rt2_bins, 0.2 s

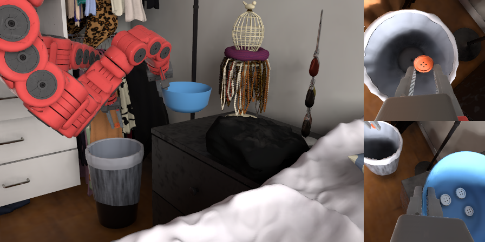R 651 145 718, 44 49 -75, 85 -49 18, 7. L 643 503 498, 32 21 -92, 81 -57 15, 28. Camera -11 -865 1005, 57 76 -31, 81 -59 2

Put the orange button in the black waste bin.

0 128 128 128 128 128 128 255 121 136 92 130 128 128 200
